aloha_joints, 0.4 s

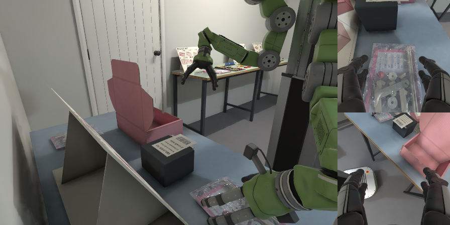R joints 22 -40 37 120 93 -136 57, 347 -132 976, 30 56 -77, 95 -25 18, 126, tips 18 -74 147, 18 74 147, -18 74 147, -18 -74 147. L joints 52 13 14 60 92 -137 28, 425 386 827, 26 -65 -71, -93 -38 0, 112, tips 18 64 147, 18 -65 147, -18 -69 146, -18 69 146. Torso joints 774. Base. Camera 609 695 1169, -13 -92 -36, -99 15 -2
[0.902, 0.224, 0.239, 1.047, 1.603, -2.397, 0.486, 0.89, 0.018, 0.064, 0.147, 0.018, -0.065, 0.147, -0.018, -0.069, 0.146, -0.018, 0.069, 0.146, 0.383, -0.702, 0.645, 2.102, 1.624, -2.381, 0.992, 1.00, 0.018, -0.074, 0.147, 0.018, 0.074, 0.147, -0.018, 0.074, 0.147, -0.018, -0.074, 0.147, 0.774, 0.000, 0.000, 0.000]

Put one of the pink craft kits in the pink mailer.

[0.899, 0.164, 0.342, 1.082, 1.705, -2.510, 0.624, 0.89, 0.018, 0.064, 0.147, 0.018, -0.064, 0.146, -0.018, -0.059, 0.149, -0.018, 0.059, 0.149, 0.385, -0.703, 0.645, 2.102, 1.625, -2.382, 0.992, 1.00, 0.018, -0.074, 0.147, 0.018, 0.074, 0.147, -0.018, 0.074, 0.147, -0.018, -0.074, 0.147, 0.774, 0.000, 0.000, 0.000]
